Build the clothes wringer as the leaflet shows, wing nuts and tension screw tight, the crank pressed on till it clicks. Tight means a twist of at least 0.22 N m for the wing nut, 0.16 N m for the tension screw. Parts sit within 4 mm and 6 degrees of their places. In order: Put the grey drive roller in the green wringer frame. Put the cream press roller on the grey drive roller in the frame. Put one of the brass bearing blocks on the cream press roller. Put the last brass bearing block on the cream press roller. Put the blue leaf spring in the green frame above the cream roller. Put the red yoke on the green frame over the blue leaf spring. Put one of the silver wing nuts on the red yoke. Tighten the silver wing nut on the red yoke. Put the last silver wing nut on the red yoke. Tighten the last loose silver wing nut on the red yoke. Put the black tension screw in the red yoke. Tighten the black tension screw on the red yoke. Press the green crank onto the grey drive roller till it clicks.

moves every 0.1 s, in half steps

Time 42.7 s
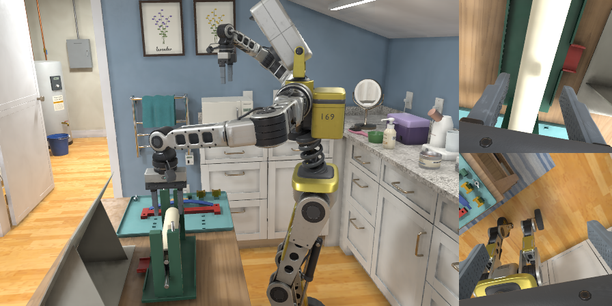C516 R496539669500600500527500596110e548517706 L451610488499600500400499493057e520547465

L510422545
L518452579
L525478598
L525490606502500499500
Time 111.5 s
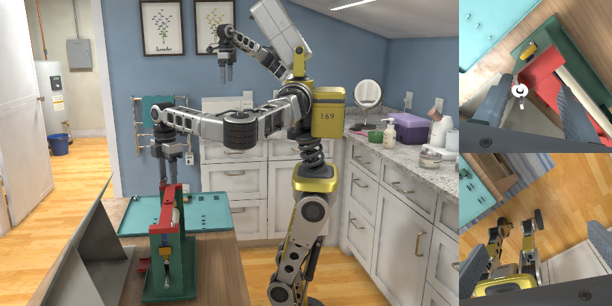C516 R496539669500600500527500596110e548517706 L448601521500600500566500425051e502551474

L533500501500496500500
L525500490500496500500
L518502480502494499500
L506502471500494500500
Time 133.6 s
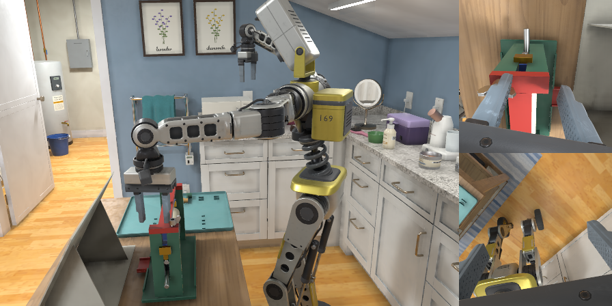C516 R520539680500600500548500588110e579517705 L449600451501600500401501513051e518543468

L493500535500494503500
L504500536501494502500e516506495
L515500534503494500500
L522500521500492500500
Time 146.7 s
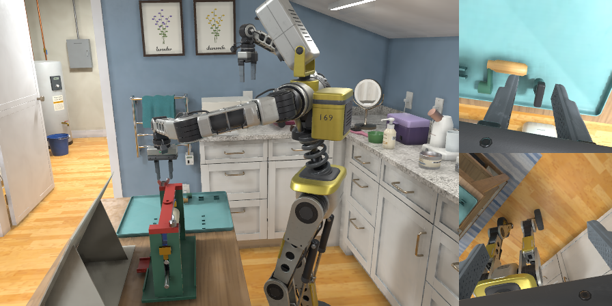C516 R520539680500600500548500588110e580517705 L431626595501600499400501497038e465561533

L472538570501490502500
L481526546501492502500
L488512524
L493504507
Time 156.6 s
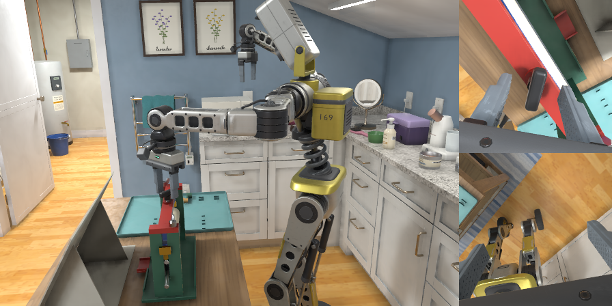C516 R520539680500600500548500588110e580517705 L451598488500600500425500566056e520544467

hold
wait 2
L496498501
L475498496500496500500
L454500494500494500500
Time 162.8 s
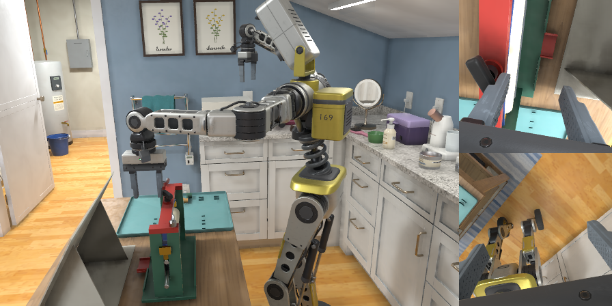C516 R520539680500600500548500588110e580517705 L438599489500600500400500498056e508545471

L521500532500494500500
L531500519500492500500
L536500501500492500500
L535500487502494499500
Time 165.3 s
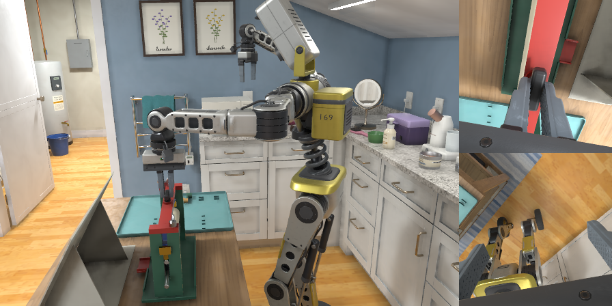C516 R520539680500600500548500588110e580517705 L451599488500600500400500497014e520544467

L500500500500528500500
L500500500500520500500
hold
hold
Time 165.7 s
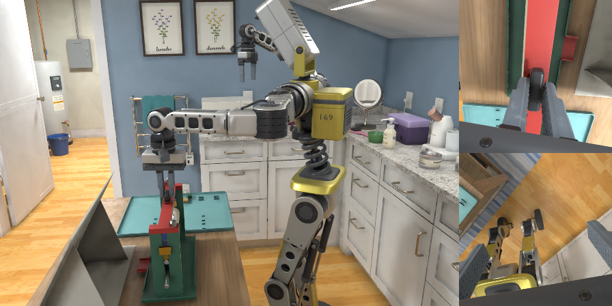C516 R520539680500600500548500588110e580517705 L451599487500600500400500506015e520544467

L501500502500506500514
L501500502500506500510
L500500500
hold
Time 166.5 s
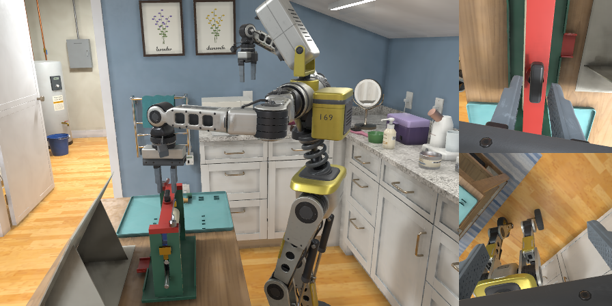C516 R520539680500600500548500588110e580517705 L451595489500600500400500510029e520544467

L501472559502518499506
L498480583500526500500
L499490597500532500505
L500498602499534498500
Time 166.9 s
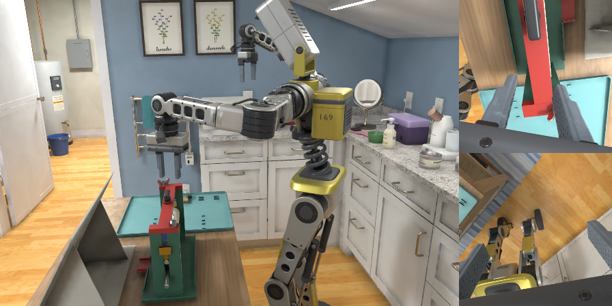C516 R520539680500600500548500588110e580517705 L451592508500600500405500531040e514544469

L500502602500532500503
L500510602502532499500
L501518600502532499500
L501526600500532500500
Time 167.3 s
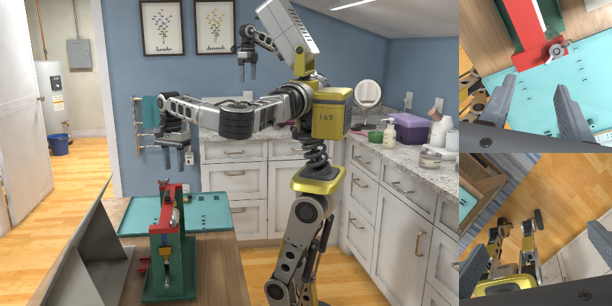C516 R520539680500600500548500588110e580517705 L451594530500600500415500553043e500545475

L500530599500532500503
L501536596502532499500
L499540594501530502500e439510552
L501542593501530502500e441508558
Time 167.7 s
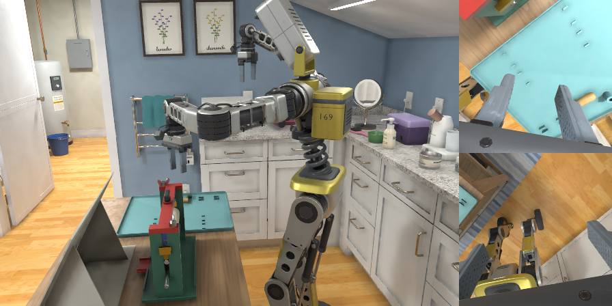C516 R520539680500600500548500588110e580517705 L451603552500600499431500572046e486548486

L501542593500530500500
L500542592500530500500
L500544592503530500500
L501544593503530500500
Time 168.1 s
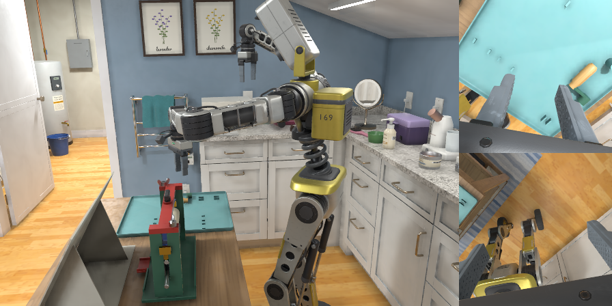C516 R520539680500600500548500588110e580517705 L451613573500600500449500586046e473552502

L501544593500530500500
L500544592500530500500
L500544592501530502500
L501544593501530502500
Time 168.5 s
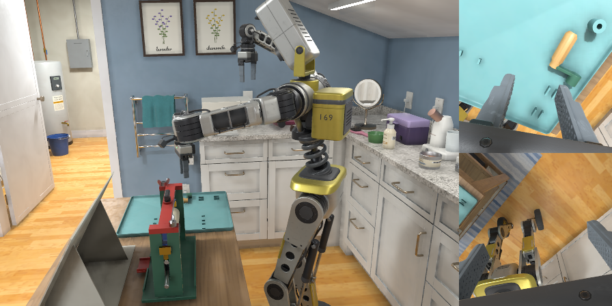C516 R520539680500600500548500588110e580517705 L452622593500600500471500596046e466558521

L500542592500528500500
L500538584500526500500
L501534573503524500500
L500524552503518500500
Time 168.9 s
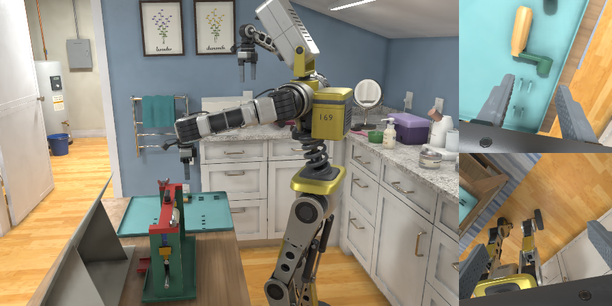C516 R520539680500600500548500588110e580517705 L452631611501600500490500599046e465563540

L500514530501510502500
L499506513
hold
L500500500
hold
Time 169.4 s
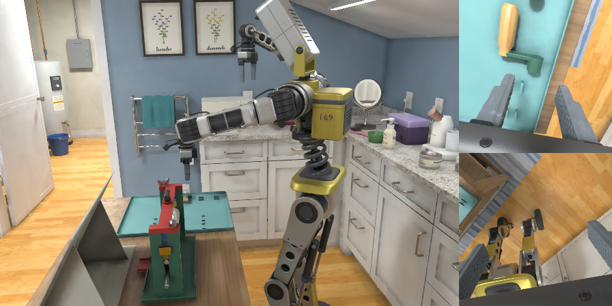C516 R520539680500600500548500588110e580517705 L452632614500600500493500600046e465564544

L500502500500500500496
L503514500
L506528501500500500491
L509548499500498500500
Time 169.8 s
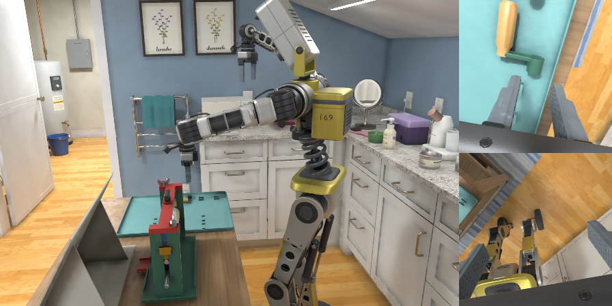C516 R520539680500600500548500588110e580517705 L452636614500600500492500600033e465566544

L509562499
L507564500
L504558502
L503546500
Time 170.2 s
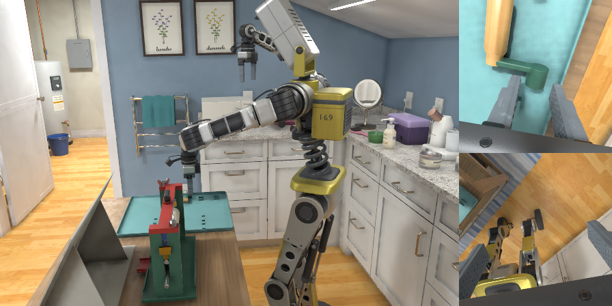C516 R520539680500600500548500588110e580517705 L454650614500600500492500600033e468572546

L502536499500500500503
L500524500
L500516500500500500496
hold
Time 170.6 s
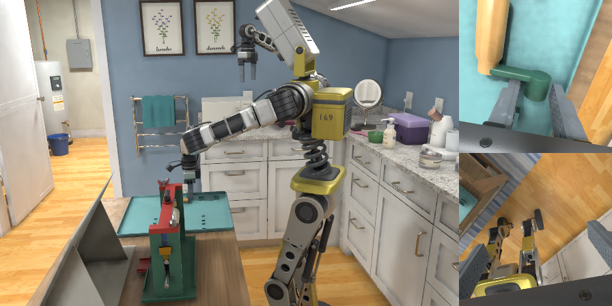C516 R520539680500600500548500588110e580517705 L454655614500600500492500600032e469575548

hold
L500500500500500500468
hold
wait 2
L500498500
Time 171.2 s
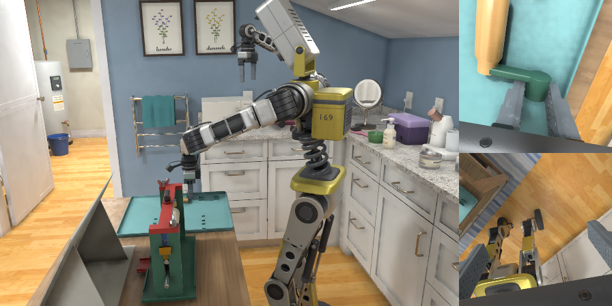C516 R520539680500600500548500588110e580517705 L454655614500600500492500600023e469575548

L500490500
L500478500
L500460500
L500444500
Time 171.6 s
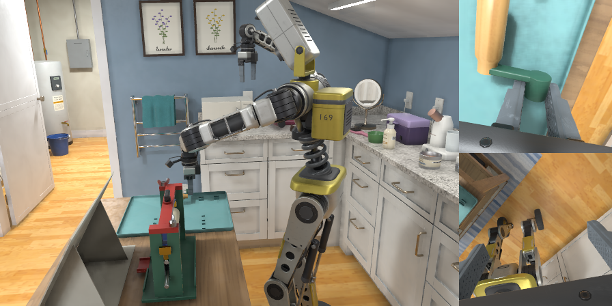C516 R520539680500600500548500588110e580517705 L454648614500600500492500600023e468573547

L498434501
L500434500
L500448500
L500468500500500500500
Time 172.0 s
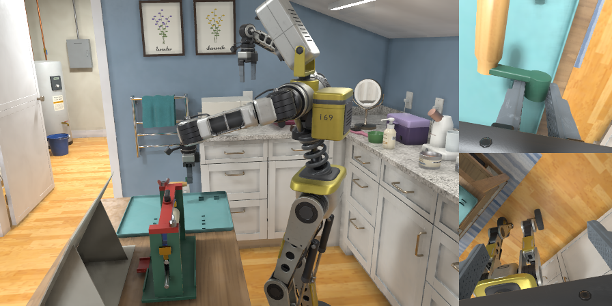C516 R520539680500600500548500588110e580517705 L454636614500600500492500600023e466567544

L500484500
hold
hold
hold
B498500503
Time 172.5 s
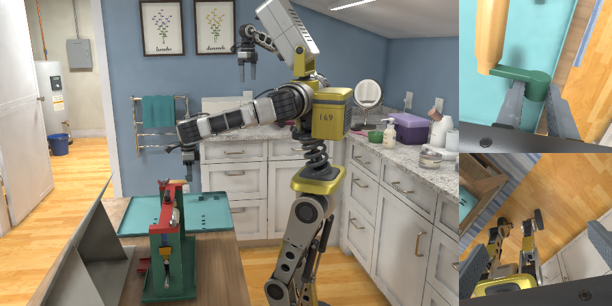C516 R520539680500600500548500588110e580517705 L454635614500600500492500600023e465566544

B493500513
B486500527
L500498497 B478499542
R500498497 L499498496 B472499553
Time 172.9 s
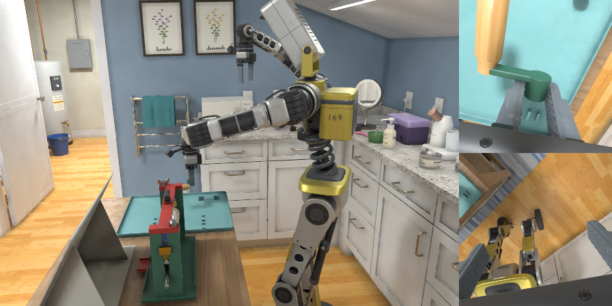C516 R517539671500600500539500592110e575517702 L458635598500600500482500598023e474566533

R500498497 B468498562
B465498568
L502500499 B463497571
B463498570
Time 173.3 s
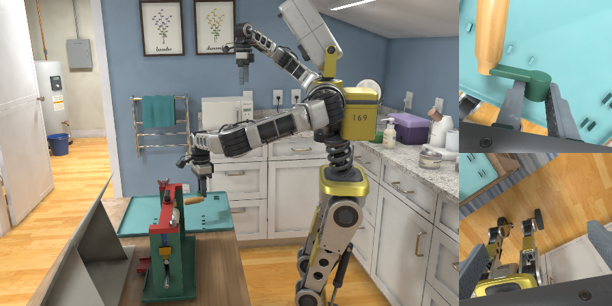C516 R514539651500600500519500598110e565517694 L472635567500600500461500592023e500566507

B465498567
B468498561
R498502501 B473498552
B479499540
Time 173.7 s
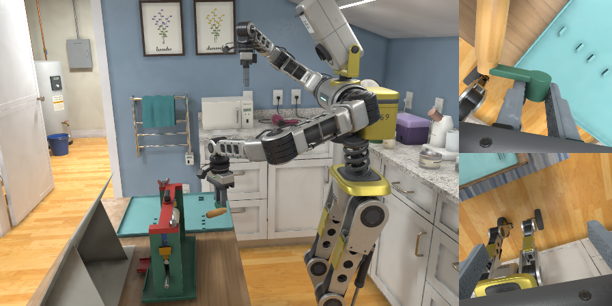C516 R516539633500600500501500600110e557517684 L489635543500600500446500584023e529566488

L498500504 B486500527
B494500513
R500500503 B501500508
B508500516
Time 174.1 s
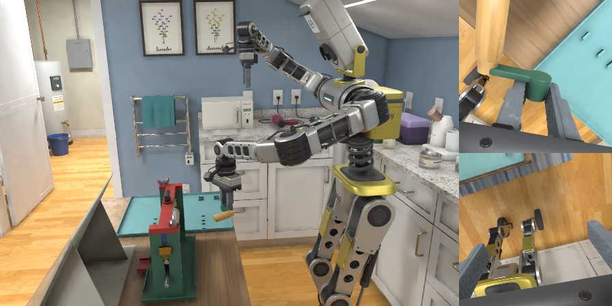C516 R515539630500600500496500600110e554517681 L492635538500600500442500581023e538566484

B514500531
B520501545
R498502497 B525502556
R498502497 L500500497 B528502564
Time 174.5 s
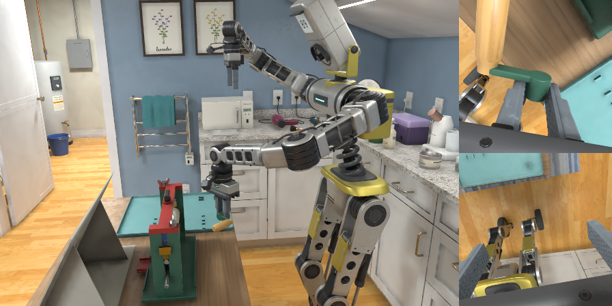C516 R498539613500600500482500598110e533517672 L489635520500600500430500572023e541566475

B530502569
B531502571
B530502569
B528501563
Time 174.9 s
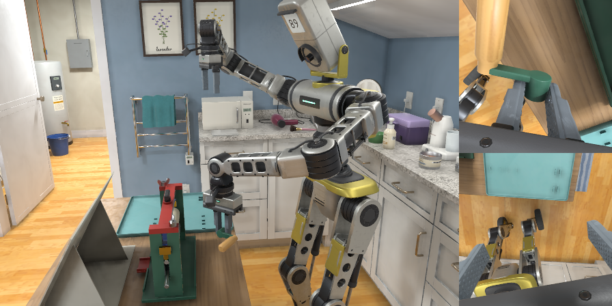C516 R478539586500600500461500592110e500517650 L490635492500600500417500555023e551566460

B524501555
B519501544
B513501531
R502498503 L500498503 B507500516
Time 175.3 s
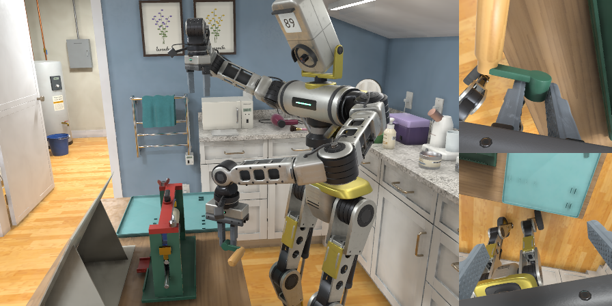C516 R470539568500600500450500587110e481517633 L493635477500600500411500545023e559566451

hold
hold
hold
R500500500 L499500498
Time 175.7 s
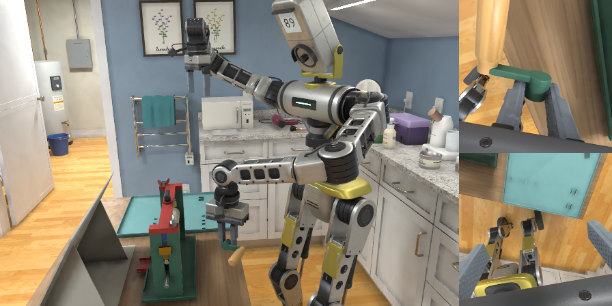C516 R471539569500600500450500587110e480517632 L493635478500600500411500545023e559566451

hold
hold
R500500500
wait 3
L496500491501498504500
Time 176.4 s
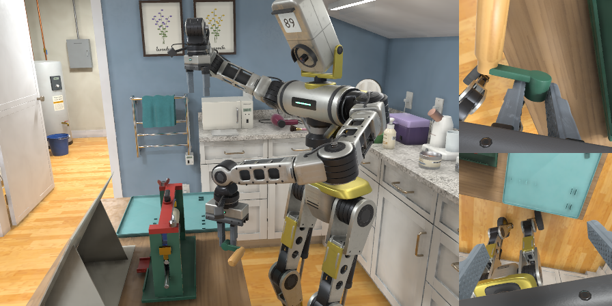C516 R470539569500600500450500587110e480517632 L493635478500600500411500545023e559566451

L489502481501496509500
L481504467503490518500
L472504451503486525500
L468504439504484529500
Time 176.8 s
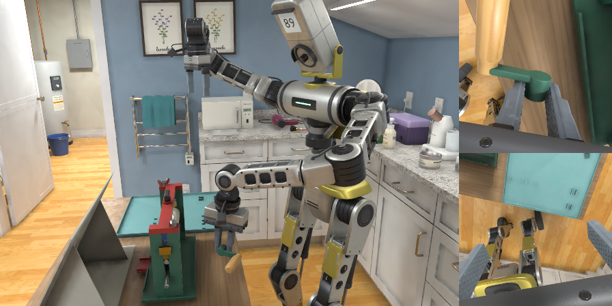C516 R470539569500600500450500587110e480517632 L489635470487599502408488538023e563566449

L463504435502484530500
L462504434499482533500
L459504433499482533500
L453504432499482533500
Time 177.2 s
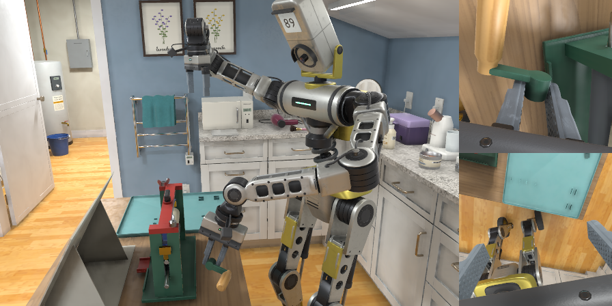C516 R470539569500600500450500587110e480517632 L480636456464593500410465526023e570569446

L448506432501482532500
L441506432504482532500
L435508434506484532500
L437508447508484531500
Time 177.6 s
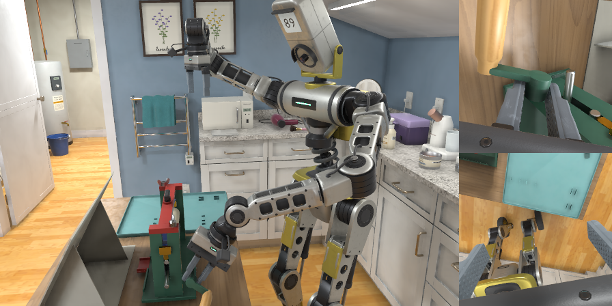C516 R470539569500600500450500587110e480517632 L467638441443582496419443513023e568574449

L442506461509484533500
L450506475511486532500
L457506482511488529500
L469504491508492521500
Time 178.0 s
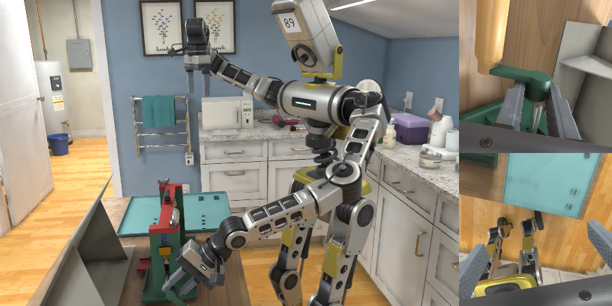C516 R470539569500600500450500587110e480517632 L456639434426567495433426500023e563580455

L480504497505494514500
hold
L498502501
hold
hold
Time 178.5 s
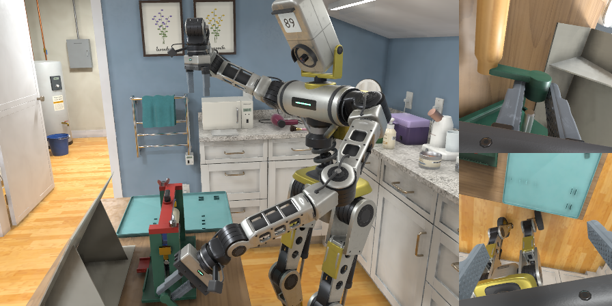C516 R470539569500600500450500587110e480517632 L454640433422562495438422496023e561582457

L499498513500498500500
L498498524
L499498526
L499500523
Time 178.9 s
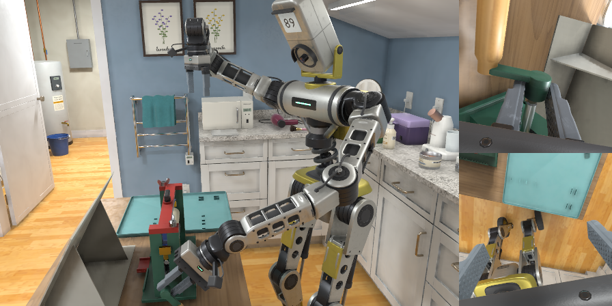C516 R470539569500600500450500587110e480517632 L453640437422562494438422496023e562581456

L500500517
L499500513
L498500511
L499500516500500500500
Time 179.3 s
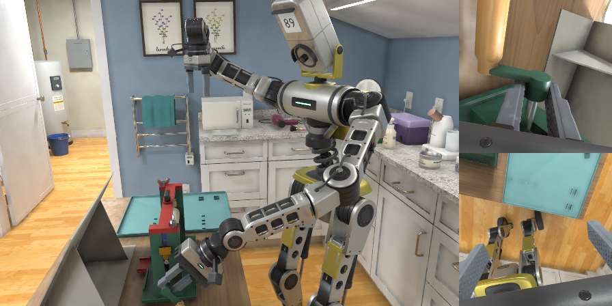C516 R470539569500600500450500587110e480517632 L453640439422562493438422495023e563581456

L498498521
L498498528
L498498531
L498498524
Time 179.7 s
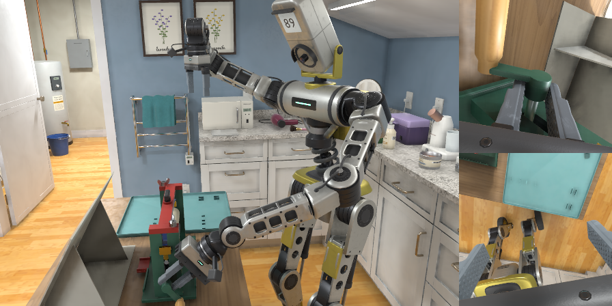C516 R470539569500600500450500587110e480517632 L453640443422562493438422495023e563582456

hold
hold
hold
L500498507
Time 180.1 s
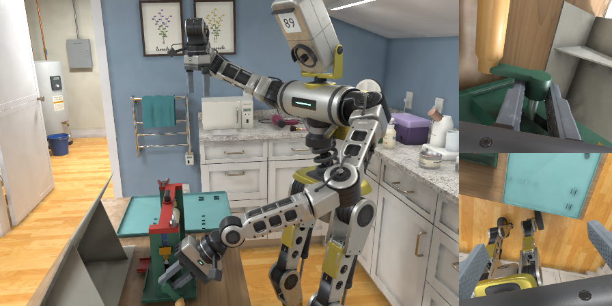C516 R470539569500600500450500587110e480517632 L453640443422562493438422495023e563582456

L500498503
L500498500
L499498496
hold
